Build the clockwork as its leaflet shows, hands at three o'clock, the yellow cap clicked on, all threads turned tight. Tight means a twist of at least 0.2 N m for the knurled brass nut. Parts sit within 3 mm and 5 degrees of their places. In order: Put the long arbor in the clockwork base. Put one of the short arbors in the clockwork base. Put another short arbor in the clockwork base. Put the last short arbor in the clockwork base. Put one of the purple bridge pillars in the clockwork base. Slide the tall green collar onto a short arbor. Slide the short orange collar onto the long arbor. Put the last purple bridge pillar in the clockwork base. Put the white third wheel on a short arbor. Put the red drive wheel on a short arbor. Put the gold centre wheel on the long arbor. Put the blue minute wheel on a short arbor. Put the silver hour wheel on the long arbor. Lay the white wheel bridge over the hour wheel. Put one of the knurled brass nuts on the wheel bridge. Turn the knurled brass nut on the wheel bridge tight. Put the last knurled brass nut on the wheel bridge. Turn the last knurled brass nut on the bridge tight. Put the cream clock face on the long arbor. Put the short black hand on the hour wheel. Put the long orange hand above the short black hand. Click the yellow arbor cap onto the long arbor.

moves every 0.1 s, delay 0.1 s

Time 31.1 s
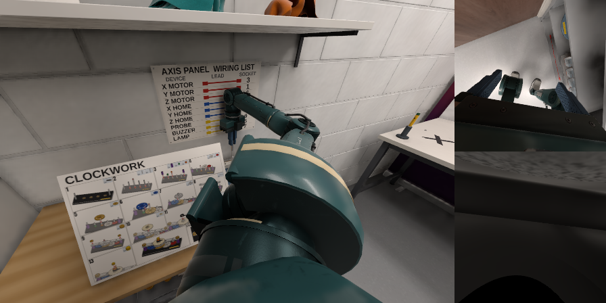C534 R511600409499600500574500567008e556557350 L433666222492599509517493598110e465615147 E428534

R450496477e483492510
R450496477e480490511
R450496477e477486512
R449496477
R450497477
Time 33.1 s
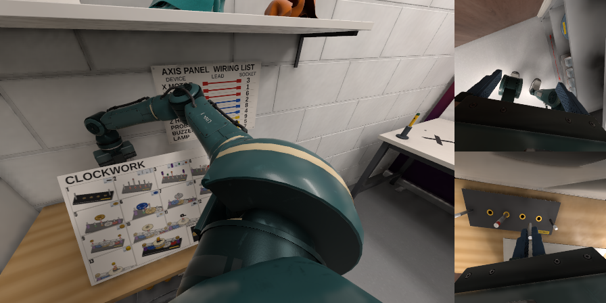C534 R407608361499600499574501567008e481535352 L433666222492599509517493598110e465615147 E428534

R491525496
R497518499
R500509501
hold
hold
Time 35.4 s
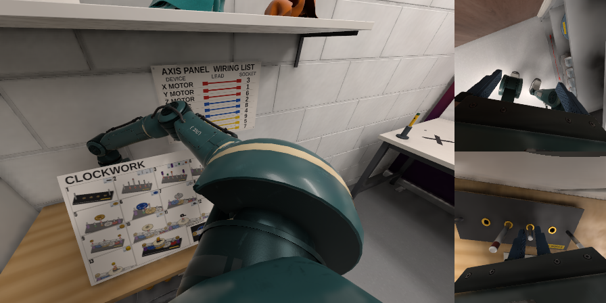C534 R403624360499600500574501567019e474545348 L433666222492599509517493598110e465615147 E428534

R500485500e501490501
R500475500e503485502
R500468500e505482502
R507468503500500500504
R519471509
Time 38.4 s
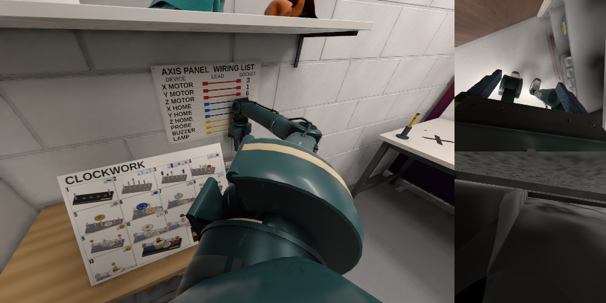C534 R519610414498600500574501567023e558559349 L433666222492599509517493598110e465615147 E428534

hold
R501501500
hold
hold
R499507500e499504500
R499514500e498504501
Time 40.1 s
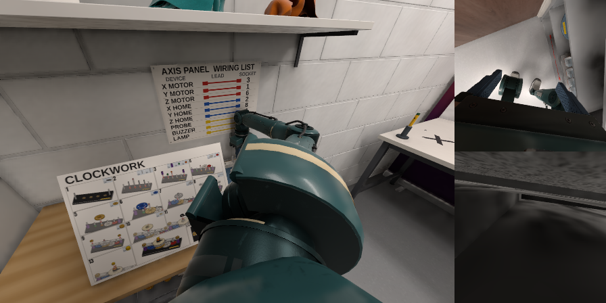C534 R521623415499600500574501567023e557560349 L433666222492599509517493598110e465615147 E428534

hold
hold
hold
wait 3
R500482500
R499464499
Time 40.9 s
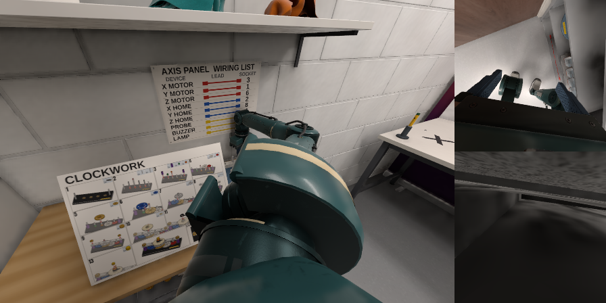C534 R521623415499600500574501567008e557560349 L433666222492599509517493598110e465615147 E428534

R494454497
R487455494e497496503
R473463488
R461475482
R452485477
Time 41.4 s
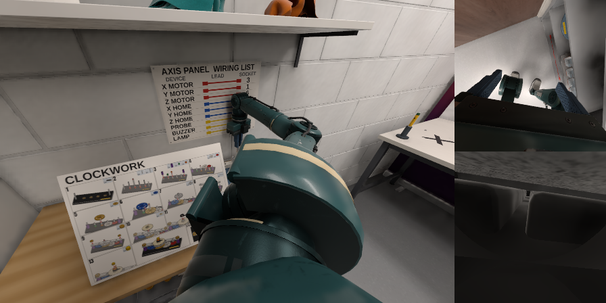C534 R518605413498600500574501567008e557558349 L433666222492599509517493598110e465615147 E428534

R449490476
R449493476
R448494475
R448495475
R447496475
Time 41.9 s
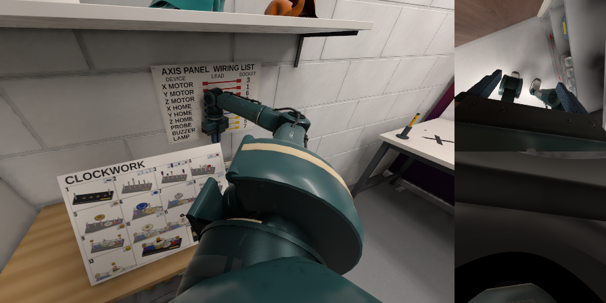C534 R493598401499600500574500567008e550552354 L433666222492599509517493598110e465615147 E428534

R448497475
R449498476
R448499476
R448500476
R448500475e458478504
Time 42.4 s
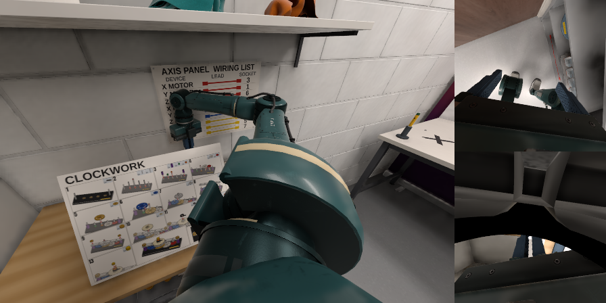C534 R463596387499600500574501567008e533543360 L433666222492599509517493598110e465615147 E428534

R448500476
R448499476
R449502476
R449505476
R450510477
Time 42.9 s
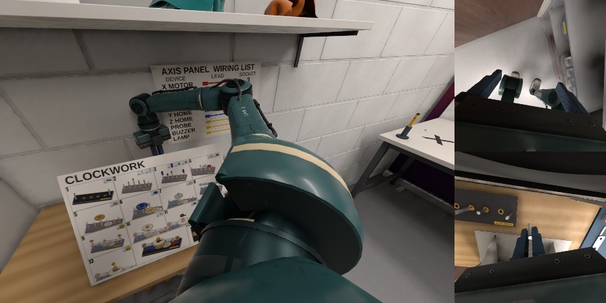C534 R435597374499600500574501567008e509533361 L433666222492599509517493598110e465615147 E428534

R458521480e456500489
R467532484
R480538491
R490538496
R497530500
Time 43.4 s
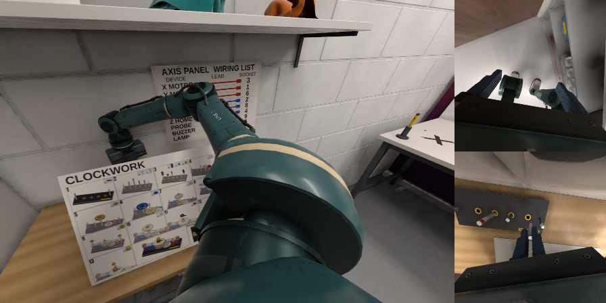C534 R416609365499600500574501567008e488535356 L433666222492599509517493598110e465615147 E428534

R500519500
R501508500
hold
hold
R500500501
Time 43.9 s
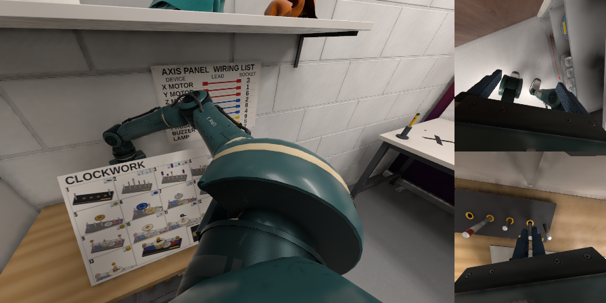C534 R415618364499600500574501567008e486540355 L433666222492599509517493598110e465615147 E428534

hold
R500501500
R500503499
R500505500
R500507500
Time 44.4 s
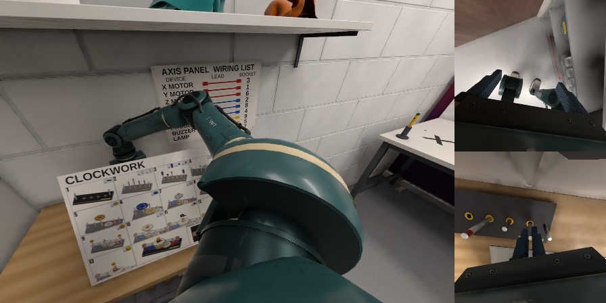C534 R415619364499600500574501567008e486540355 L433666222492599509517493598110e465615147 E428534

R500508500
R500509500
R500508500
R500507500
R500505500
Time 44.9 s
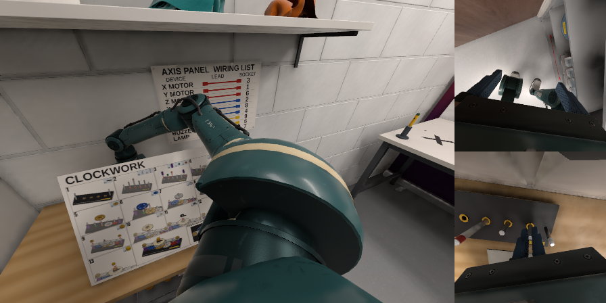C534 R415623364499600500574501567008e485542355 L433666222492599509517493598110e465615147 E428534

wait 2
R500501501
R500500501500500500511
Re499496499
R500500500
hold
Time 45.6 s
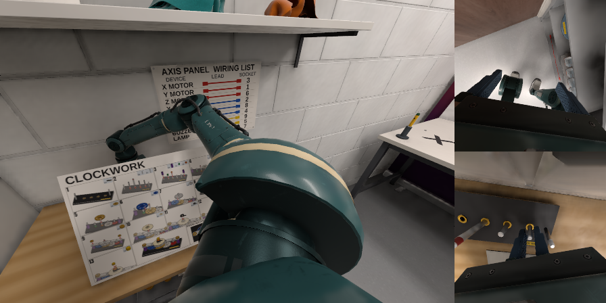C534 R415624365499600500574501567020e485542354 L433666222492599509517493598110e465615147 E428534

R500498500
R500490500
R500480500
R500471500
R502467501500500500504
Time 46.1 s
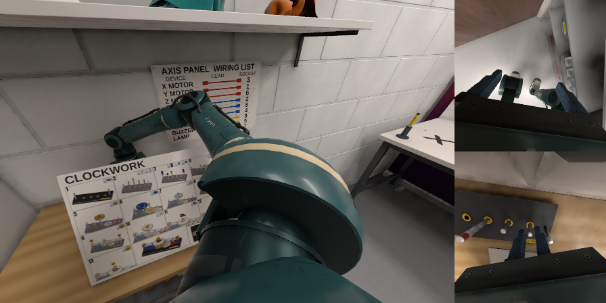C534 R415619365499600500574501567019e486539355 L433666222492599509517493598110e465615147 E428534

R513468506
R526472512
R538477518e539490511
R544482521
R548485523
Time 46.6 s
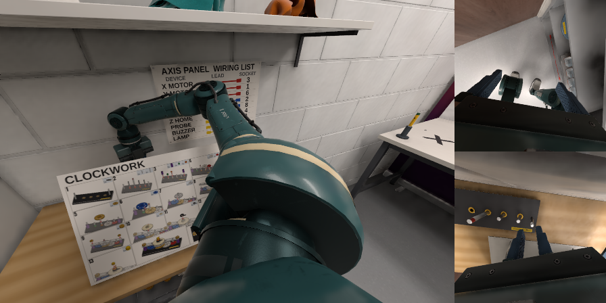C534 R424604369498600500574501567023e498533358 L433666222492599509517493598110e465615147 E428534

R550488524
R549489523
R549491523
R550492524
R550495524
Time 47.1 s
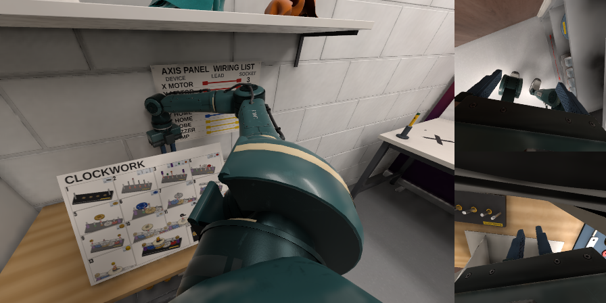C534 R449597381498600500574501567023e523538361 L433666222492599509517493598110e465615147 E428534

R550497524
R550501525
R550505525
R550509524
R550512523e525519489
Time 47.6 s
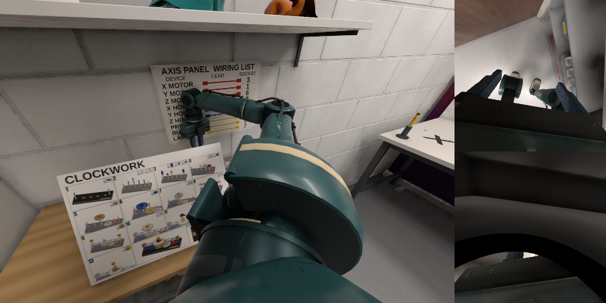C534 R476597394498600500574502567023e542548358 L433666222492599509517493598110e465615147 E428534

R548514523e521519489
R547517523
R546518523
R542520520
R534520516
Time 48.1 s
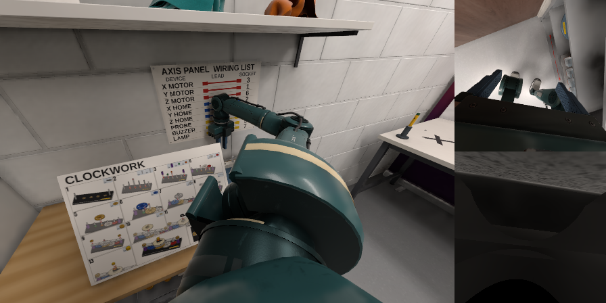C534 R501605406498600500574502567023e554556352 L433666222492599509517493598110e465615147 E428534

R523518511
R512515506
R505509503
hold
R500500500
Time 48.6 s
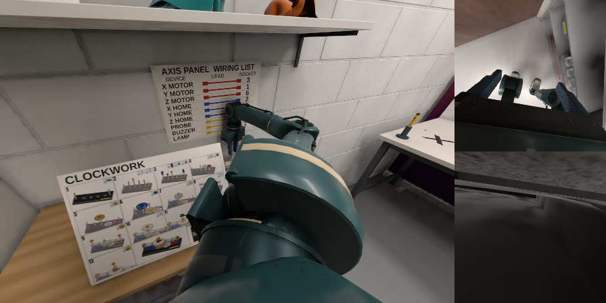C534 R512613411499600500574501567023e557558350 L433666222492599509517493598110e465615147 E428534

hold
R500501500
R500507500
R499514499
R499516499
R500514500e499503500
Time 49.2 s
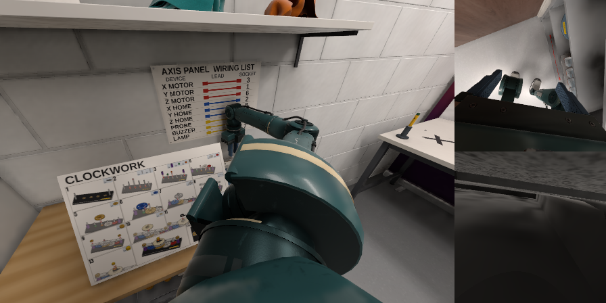C534 R512616411499600500574501567023e557558350 L433666222492599509517493598110e465615147 E428534

R500512500e498503501
R500512500e499503500
R500510500
R500507500
R500503500
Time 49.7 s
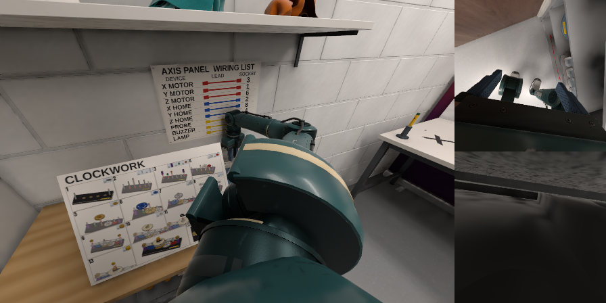C534 R512623411499600500574501567023e556559350 L433666222492599509517493598110e465615147 E428534

R500501500
hold
R500500500500500499477
hold
R500500500500500500500
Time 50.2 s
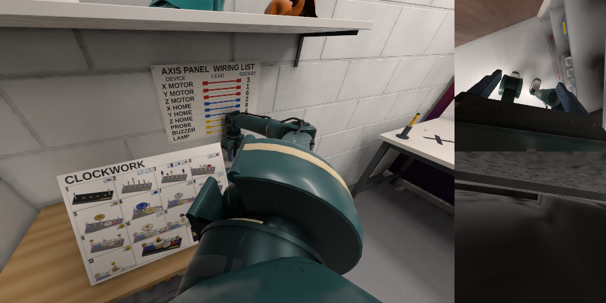C534 R511623411499600500574500567023e556559350 L433666222492599509517493598110e465615147 E428534

hold
hold
hold
hold
hold
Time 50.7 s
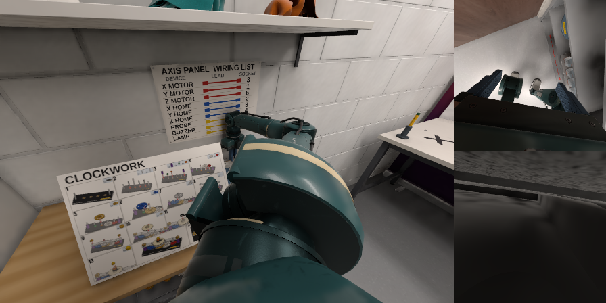C534 R511623411499600500574501567009e556559350 L433666222492599509517493598110e465615147 E428534

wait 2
R500482500
R498465499
R487460494
R475465488
R463471483e489495507
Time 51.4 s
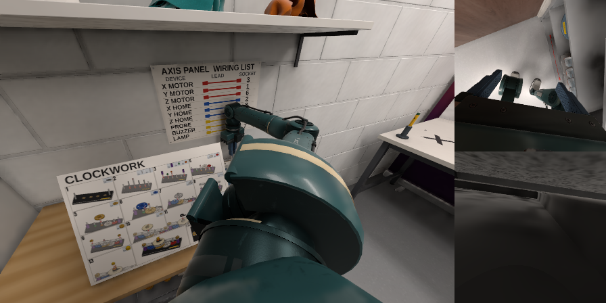C534 R510613410499600500574501567008e556557350 L433666222492599509517493598110e465615147 E428534

R456475479
R451480477
R450483477
R450486477
R449488476
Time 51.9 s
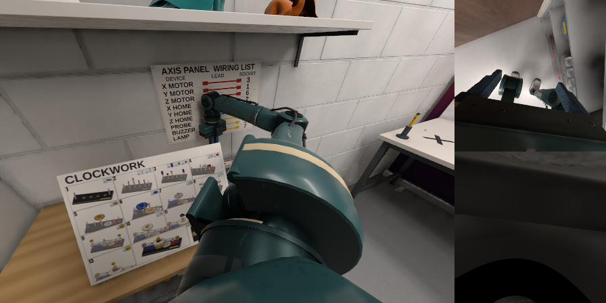C534 R487600400499600500574500567008e548552355 L433666222492599509517493598110e465615147 E428534

R450492475
R448493475
R448495476
R449497476e461477505
R449499476
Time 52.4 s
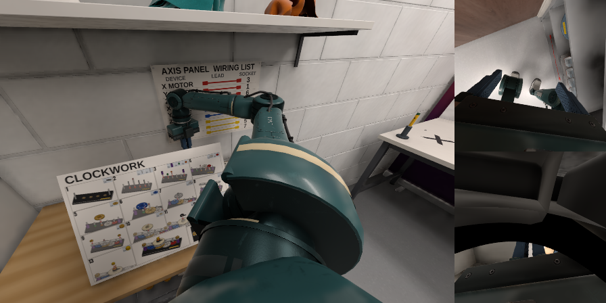C534 R460595387500600500574500567008e531542361 L433666222492599509517493598110e465615147 E428534

R448498476
R449499476
R449498476
R449498476
R448499476e449490487
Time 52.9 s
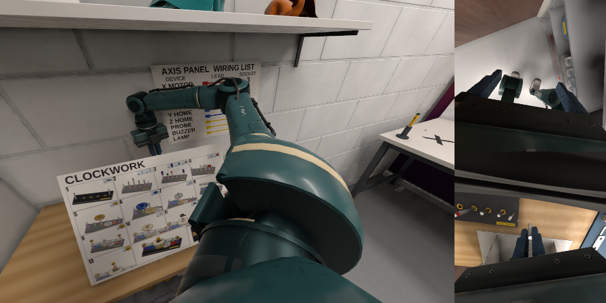C534 R434595374500600500574500567008e507532360 L433666222492599509517493598110e465615147 E428534

R448499476e448491483
R449499476
R453498478
R459499480
R469499485
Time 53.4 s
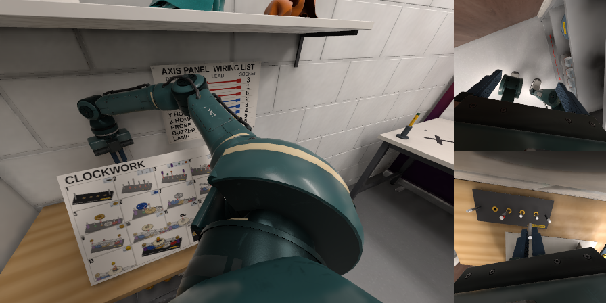C534 R410594363499600499574501567008e481530351 L433666222492599509517493598110e465615147 E428534

R479500490
R490499496
R497500499
hold
hold
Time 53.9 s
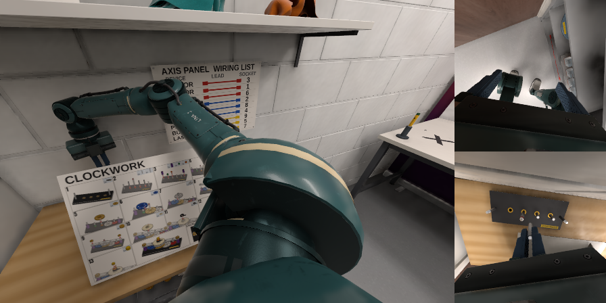C534 R398594357499600500574501567008e472531346 L433666222492599509517493598110e465615147 E428534

hold
B506505500
B517513500
B527521500
B531525500
B527523500
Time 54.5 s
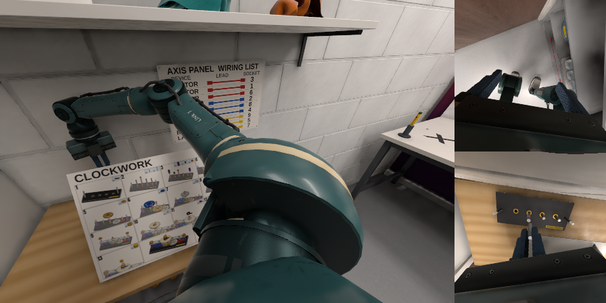C534 R398594357499600499574501567008e472531346 L433666222492599509517493598110e464615147 E428534

B518515500
hold
hold
hold
hold
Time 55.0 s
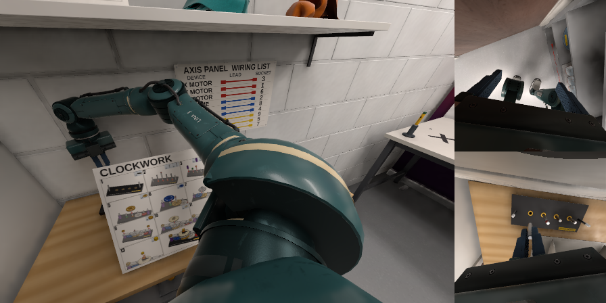C534 R398594357499600500574501567008e472531346 L433666222492599509517493598110e465615147 E428534

hold
hold
hold
R500516500
R500532500
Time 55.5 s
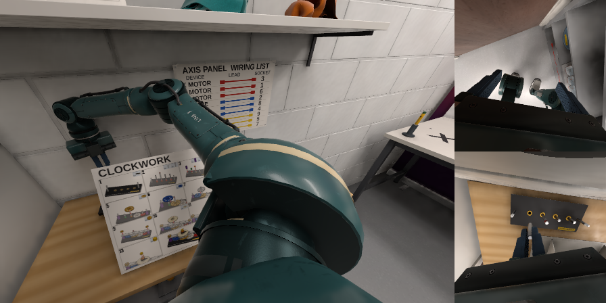C534 R398594357499600500574501567008e472531346 L433666222492599509517493598110e465615147 E428534

R500546500
R499548500
R499541499
R499527499e496511497
R500513500e497503498
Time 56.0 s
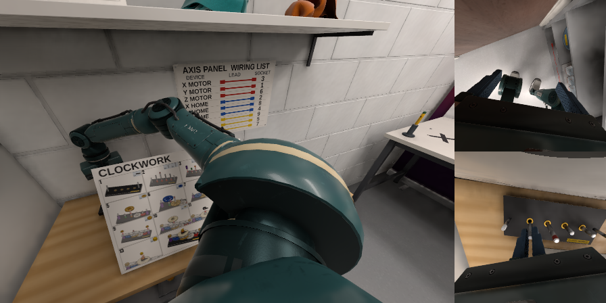C534 R397616357499600499574501567008e470541345 L433666222492599509517493598110e465615147 E428534

hold
R500500500
hold
R500500500
R500502500
R500504500
R500506500
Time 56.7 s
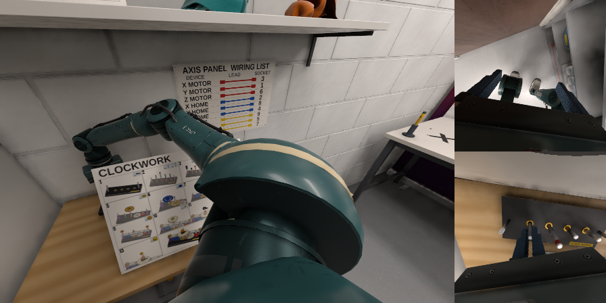C534 R397619357499600500574501567008e469542345 L433666222492599509517493598110e465615147 E428534

R500507500
R500508500
R500508500
R500508500
R500506500
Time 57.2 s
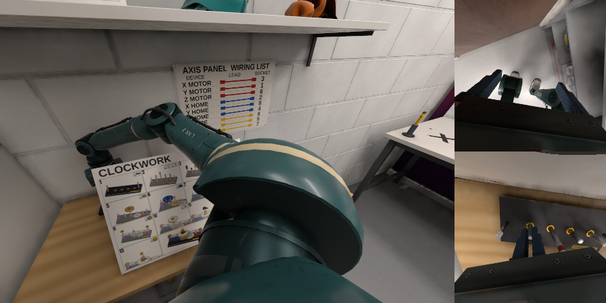C534 R397622357499600499574501567008e468545344 L433666222492599509517493598110e465615147 E428534

R500504500
hold
hold
R500502500500500500511
hold
hold
